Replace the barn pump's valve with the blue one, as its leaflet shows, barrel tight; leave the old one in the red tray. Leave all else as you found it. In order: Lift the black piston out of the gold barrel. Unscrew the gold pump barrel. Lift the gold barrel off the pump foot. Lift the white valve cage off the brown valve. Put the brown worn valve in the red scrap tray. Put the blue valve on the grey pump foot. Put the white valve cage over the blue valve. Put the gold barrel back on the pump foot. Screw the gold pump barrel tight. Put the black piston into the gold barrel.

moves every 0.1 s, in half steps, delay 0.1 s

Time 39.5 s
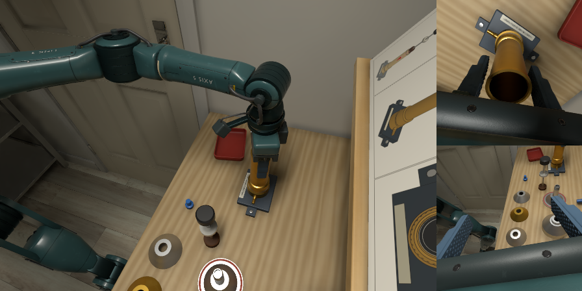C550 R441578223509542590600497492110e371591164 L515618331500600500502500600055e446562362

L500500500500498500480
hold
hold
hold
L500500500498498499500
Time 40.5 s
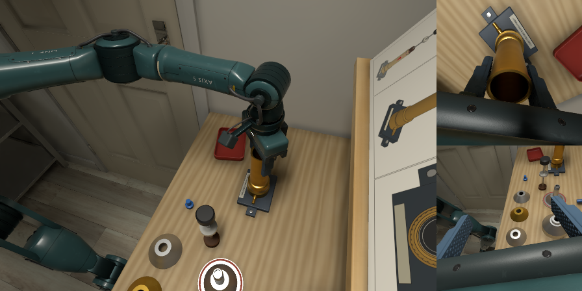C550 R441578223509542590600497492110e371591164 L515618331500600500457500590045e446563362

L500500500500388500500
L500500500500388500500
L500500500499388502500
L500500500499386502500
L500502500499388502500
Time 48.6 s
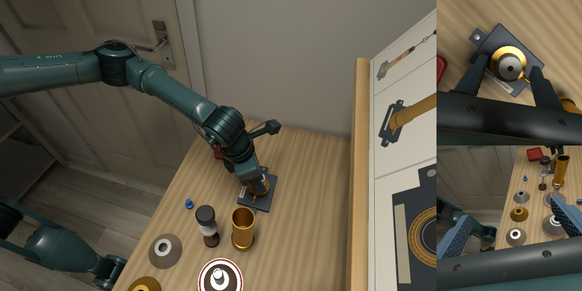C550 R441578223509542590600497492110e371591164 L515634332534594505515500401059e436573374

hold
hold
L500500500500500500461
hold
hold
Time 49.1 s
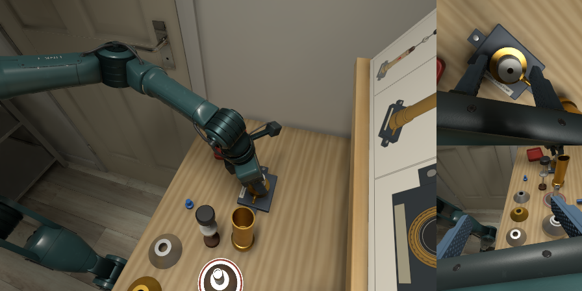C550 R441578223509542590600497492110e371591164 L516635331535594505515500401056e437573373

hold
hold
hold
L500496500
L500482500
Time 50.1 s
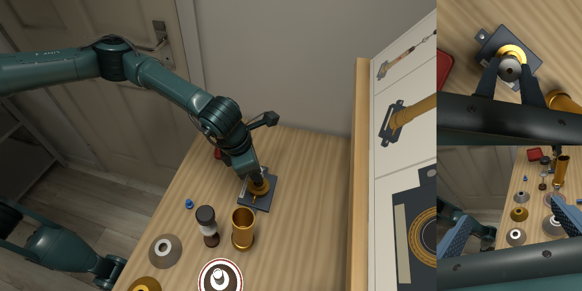C550 R441578223509542590600497492110e371591164 L513628333535594506516500401029e435570377

L426556526499494502500
L439570523499496502500
L463568514
L483558505502498501500
L497538500
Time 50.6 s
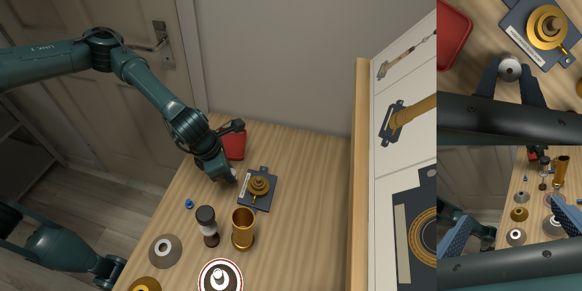C550 R441578223509542590600497492110e371591164 L497640338534594507520500402029e426570386

L500524500
hold
hold
hold
L500502500500500500517
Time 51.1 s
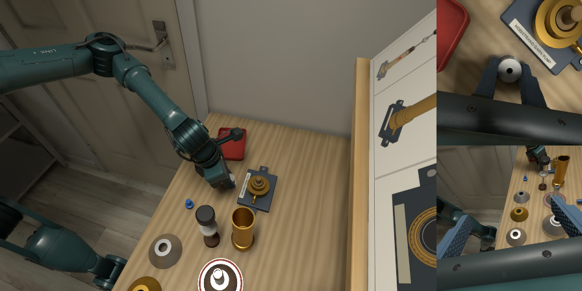C550 R441578223509542590600497492110e371591164 L497646338534594508521500402029e426573385

hold
hold
hold
L500494500
L500474500
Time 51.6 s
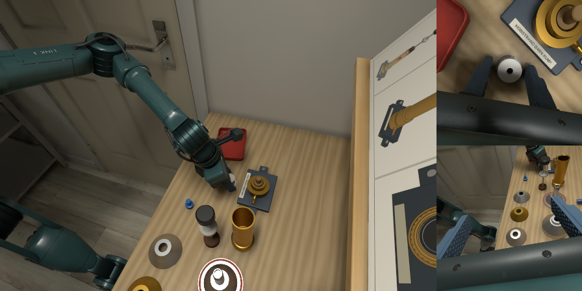C550 R441578223509542590600497492110e371591164 L497646338534594508521500402046e426573385

L504452498
L526438490500502500500
L549436483500504500500
L568444475499506502500
L575458472499506502500
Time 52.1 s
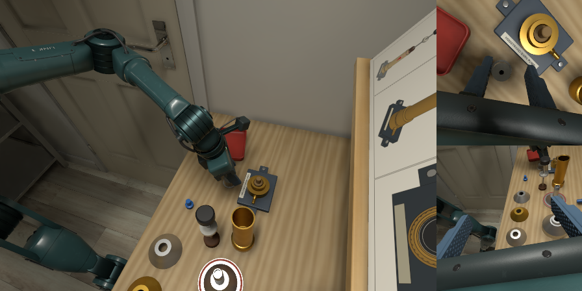C550 R441578223509542590600497492110e371591164 L502634337534594507520500402046e429570383

L563492478500506500500
L545522485500504500500
L523536493
L507530498
L500518500
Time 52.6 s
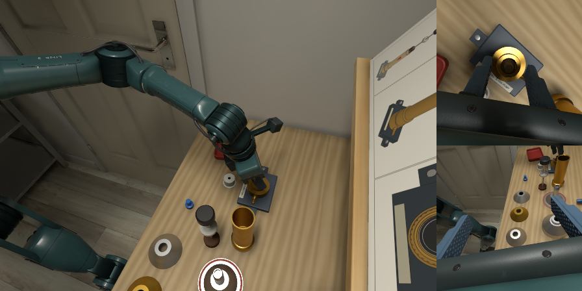C550 R441578223509542590600497492110e371591164 L516633332533594505515500401046e437573373

hold
hold
hold
L499500502500500500461
hold
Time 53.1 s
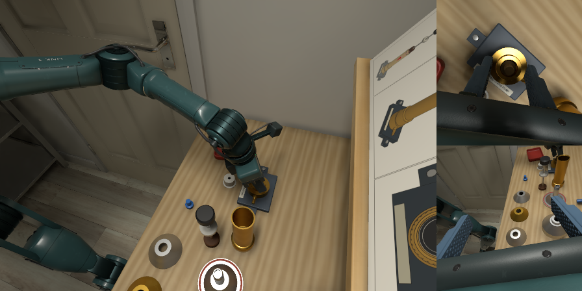C550 R441578223509542590600497492110e371591164 L516636331534594505516500401045e437574373

L500500500
hold
hold
hold
hold
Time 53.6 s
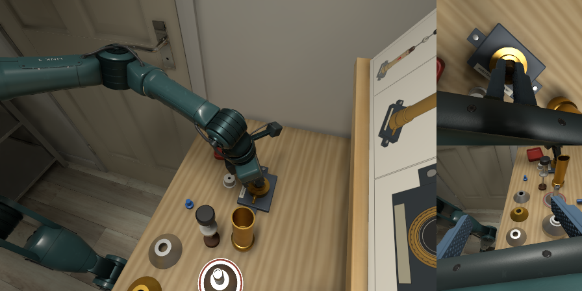C550 R441578223509542590600497492110e371591164 L516636331534594505515500401012e437574373

hold
L500490500500500500495
L500472500
L494462518500496500500
L483468545500490500500
L472484572500482500500
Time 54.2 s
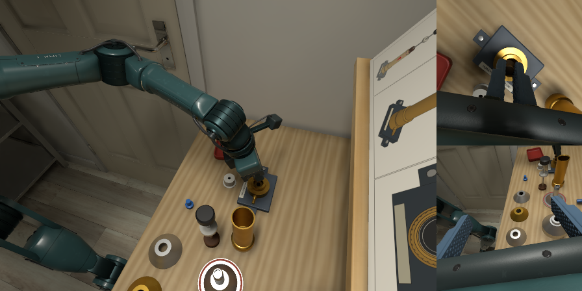C550 R441578223509542590600497492110e371591164 L515630334534594506517500402011e436572374

L465504587500478503500
L460516596500476503500
L460520596500476500500
L461520594500476500500
L461520594500476500500
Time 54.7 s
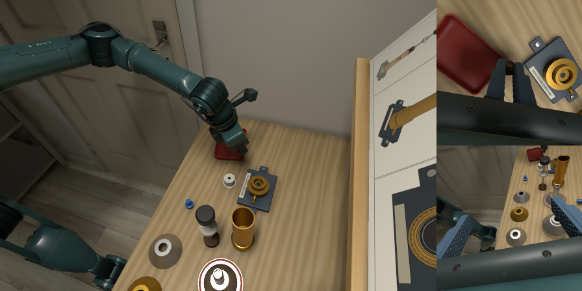C550 R441578223509542590600497492110e371591164 L505632357531594512537500407011e426568387

L466516585500478500500
L472512567500484500500
L483508540500490500500
L494504518
hold
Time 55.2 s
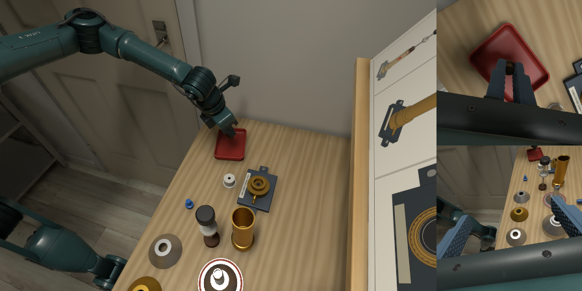C550 R441578223509542590600497492110e371591164 L499636374529594517550500413011e417563395

L500500500
hold
L500512500
L500530500
L500540500
L500532500
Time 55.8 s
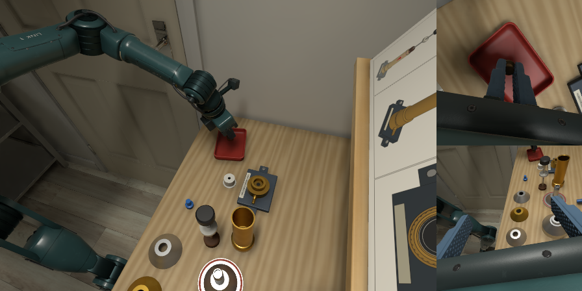C550 R441578223509542590600497492110e371591164 L499640374529594517550500413011e417563394

L500518500501500498500
hold
hold
hold
L500500500500500500518
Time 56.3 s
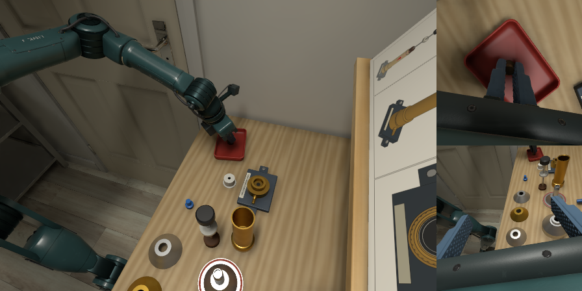C550 R441578223509542590600497492110e371591164 L499643374530594517550500413011e417565394

hold
hold
hold
L500496500
L498472496
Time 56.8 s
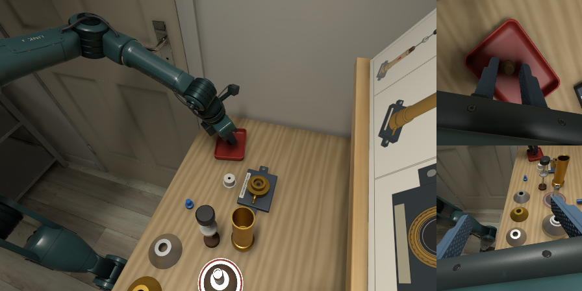C550 R441578223509542590600497492110e371591164 L498643374530594517550500413029e417565394

L494448488500502500500
L478454460499508502500
L458476431499514502500
L448494411500516500500
L448502411500516500500
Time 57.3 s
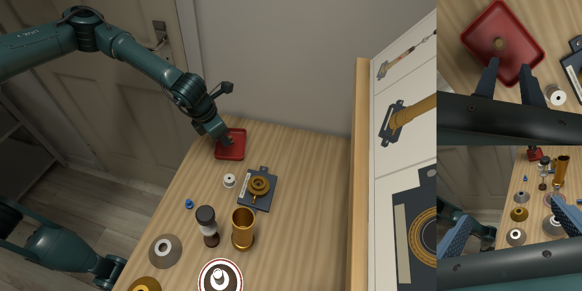C550 R441578223509542590600497492110e371591164 L493634364531594515544500410029e415562396

L448506408500518503500
L446506407499518502500e513510490
L446506407500518500500e518512486
L448506408500518500500
L449506409500518500500
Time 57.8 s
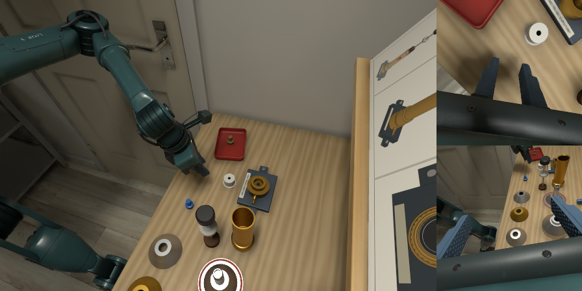C550 R441578223509542590600497492110e371591164 L479635340533594510529500404029e417564394

L451506413500516500500
L457506428500512500500
L470504448500510500500
L484502472
hold
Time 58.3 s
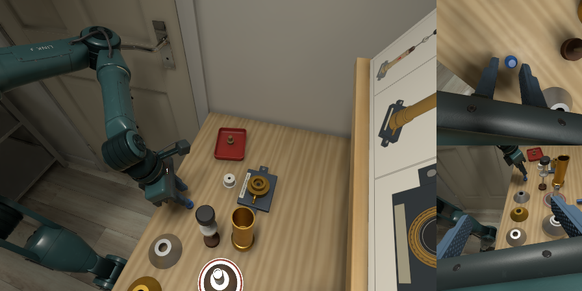C550 R441578223509542590600497492110e371591164 L468636322534594506518500402029e423571388

hold
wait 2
L506518502
L513536503
L513538503
L509528502
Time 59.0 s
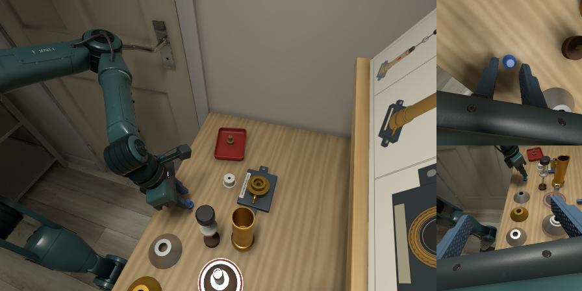C550 R441578223509542590600497492110e371591164 L469640322534594506518500402029e424573387

L504516501
hold
hold
hold
L500498500500500500477
hold
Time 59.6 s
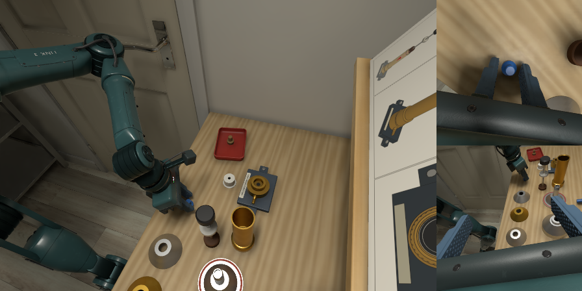C550 R441578223509542590600497492110e371591164 L470644322534594506518500402029e424574386

hold
hold
hold
hold
L502486501
L502462501
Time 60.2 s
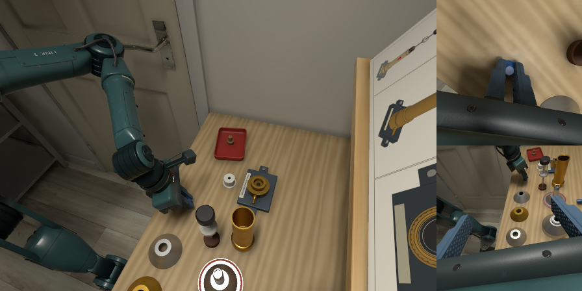C550 R441578223509542590600497492110e371591164 L470644322534594506518500402011e424574386

L510434503
L525416504
L548416510
L572432516500502500500e516476492
L590456518
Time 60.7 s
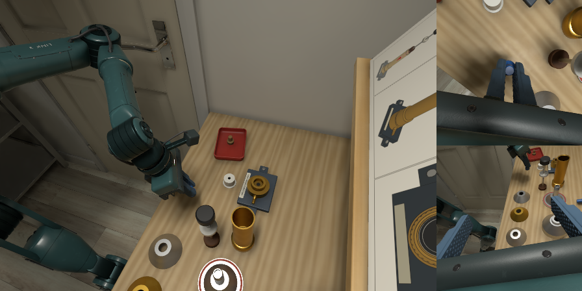C550 R441578223509542590600497492110e371591164 L476627323534594506518500402011e425569388

L601476521500502500500
L604492520
L607496523
L601508521500502497500
L591530520
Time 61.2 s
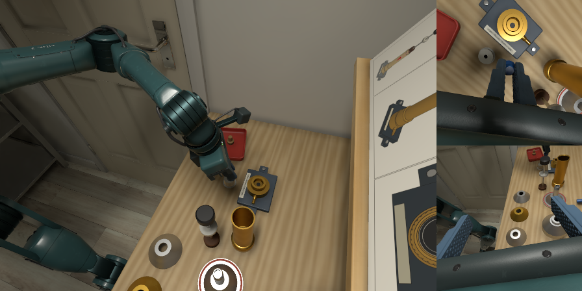C550 R441578223509542590600497492110e371591164 L501621328533594506516500401011e432568381

L569548516
L537554508
L513544503
L502524501
L500508500500500500500
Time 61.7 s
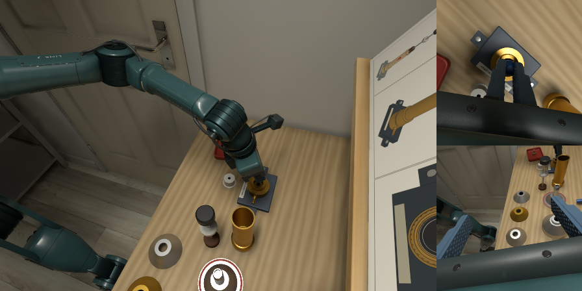C550 R441578223509542590600497492110e371591164 L516631331534594505515500401011e437573373

hold
hold
L498506499
L498514499
L498518499
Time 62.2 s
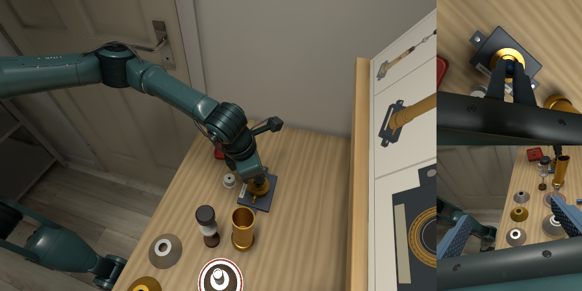C550 R441578223509542590600497492110e371591164 L516632331534594505515500401011e437573373

L500518500
L500516500
L500512500
L500506500
hold
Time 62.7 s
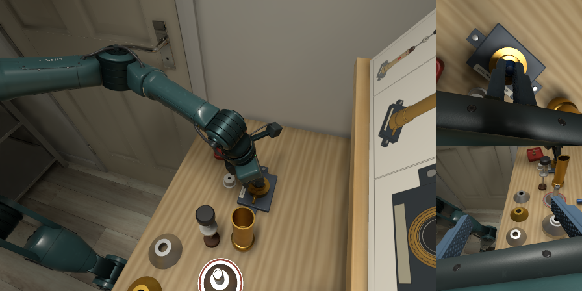C550 R441578223509542590600497492110e371591164 L516636331534594505515500401011e436575373

hold
L499508502500500500534
hold
hold
hold
L501504506
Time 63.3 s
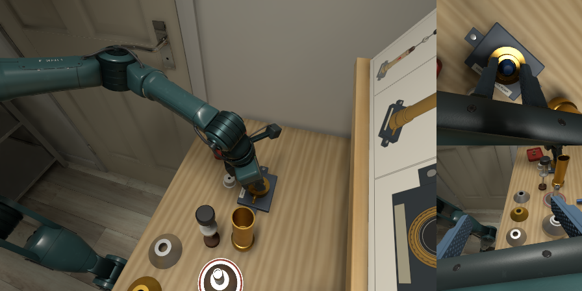C550 R441578223509542591600497492110e371591164 L516636331535594505515500401035e436575372

hold
L498484499
L497460500
L479460507
L448484515500496500500
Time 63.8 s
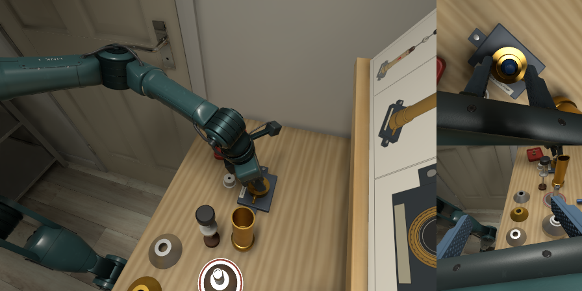C550 R441578223509542590600497492110e371591164 L515633332534594505515500401045e436574373

L426514523500494500500
L419530525500492500500
L427532522
L444526517502496501500
L464518510
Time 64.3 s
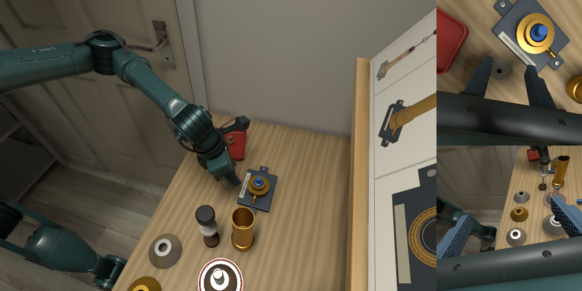C550 R441578223509542590600497492110e371591164 L499636337535594507520500402045e427571385

L485510503499498502500
L496502502
hold
hold
L509520502
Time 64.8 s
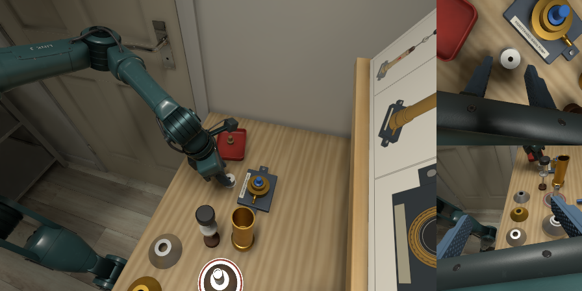C550 R441578223509542590600497492110e371591164 L494638338534594507521500402045e424570388

L516538502
L515542504
L510532503e507508491
L506516502e507500495
hold
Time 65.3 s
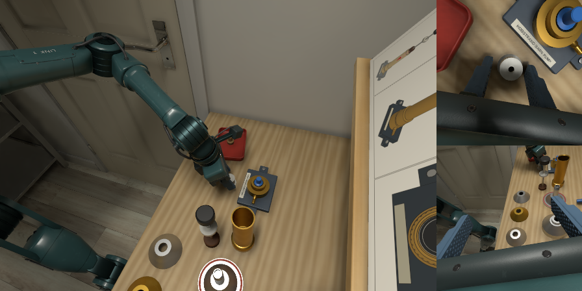C550 R441578223509542590600497492110e371591164 L497645339534594507521500402045e426573385

hold
hold
L500500500501500498475
hold
L500500500500500500500
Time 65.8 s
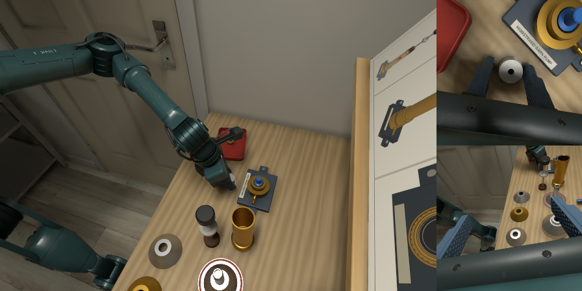C550 R441578223509542590600497492110e371591164 L497646339534594508521500402038e426573385

hold
hold
hold
L503486500
L504460498
L520436490500502500500
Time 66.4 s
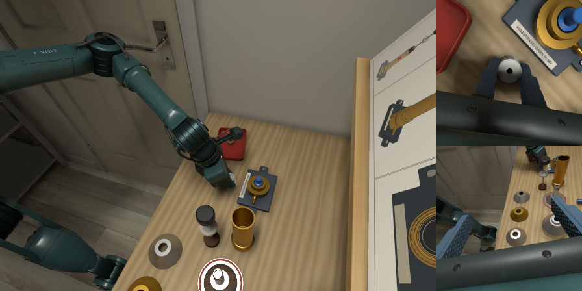C550 R441578223509542590600497492110e371591164 L497645339534594508521500402029e426573385

L545426482500504500500
L571432474500506500500
L586448468500508500500
L573480471500506500500
L541520484
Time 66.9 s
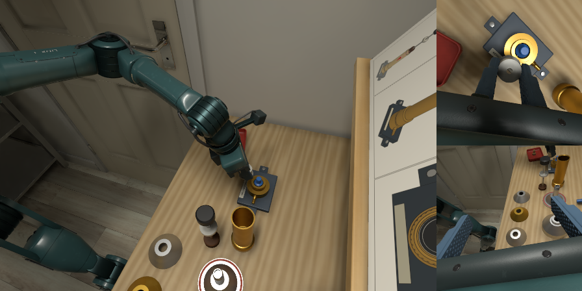C550 R441578223509542590600497492110e371591164 L510629334534594506517500401029e433571378

L514538496501502498500
hold
L500506500
hold
hold
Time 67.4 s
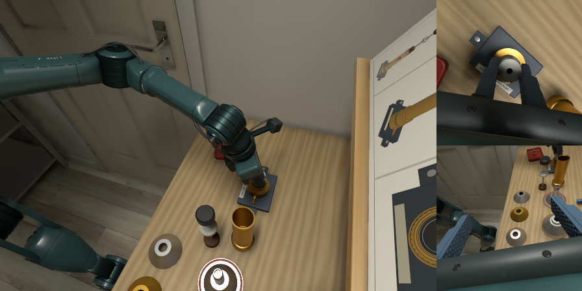C550 R441578223509542590600497492110e371591164 L516633332535594506515500401029e436574373

L500508500
L498514499
L498516499
L500514500
hold
L500506500
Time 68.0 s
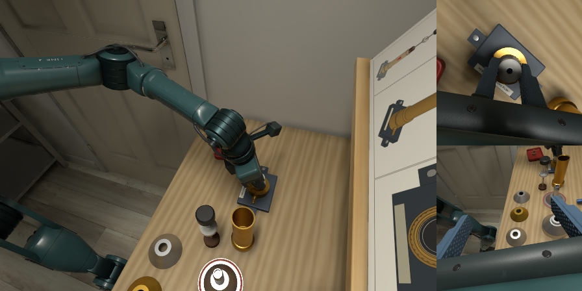C550 R441578223509542590600497492110e371591164 L516635331535594506516500401029e436575373

hold
hold
L500506500500500500531
hold
hold
hold
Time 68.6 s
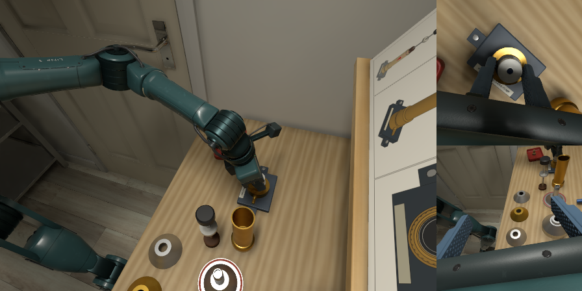C550 R441578223509542590600497492110e371591164 L516636331535594506516500401041e436575373

hold
hold
L500482500
L500452500
L500422497500502500500
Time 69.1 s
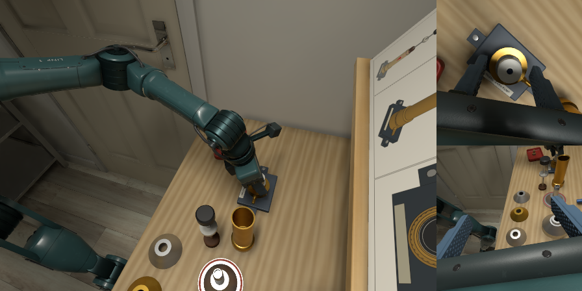C550 R441578223509542590600497492110e371591164 L516635331535594506515500401060e436575373

L498404493500506503500
L492402478505518509500
L483410451509538517500
L472436425513558526500
L468462408514574531500
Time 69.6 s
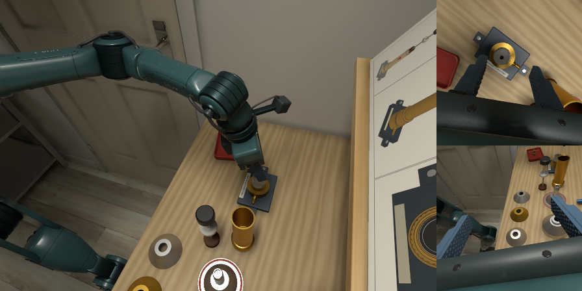C550 R441578223509542590600497492110e371591164 L514612326530595504502504400060e439567372

L464486400511582531500
L464496398508584532500
L468506414503572528500
L479520440500552520500
L486526469500528510500
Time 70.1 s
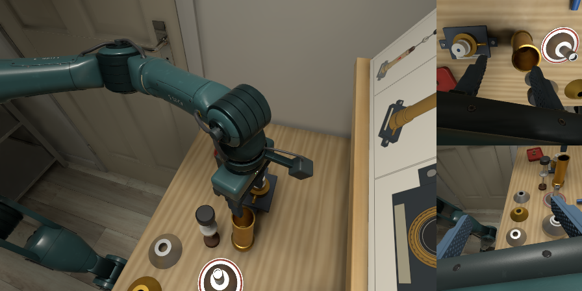C550 R441578223509542590600497492110e371591164 L505607302505600501437504423060e449564354

L494516488499512504500
hold
hold
hold
L499522502
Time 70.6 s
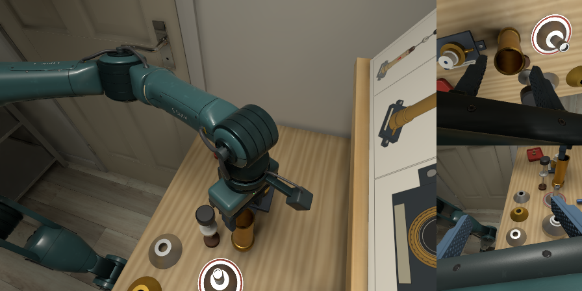C550 R441578223509542590600497492110e371591164 L503611298499600500427500432060e450565350

L499546502
L499560502
L499556502
L499544502
L499532502
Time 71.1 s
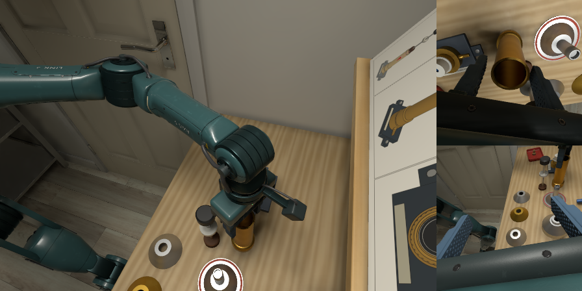C550 R441578223509542590600497492110e371591164 L503621299499600500427500432060e449570350

L500516500
hold
hold
hold
L500500500500500500475
hold
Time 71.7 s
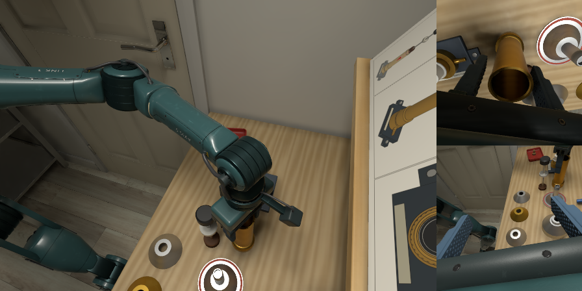C550 R441578223509542590600497492110e371591164 L503625299500600500427500432060e448571350

hold
hold
hold
hold
L502486501500498500500
L500462503500494500500
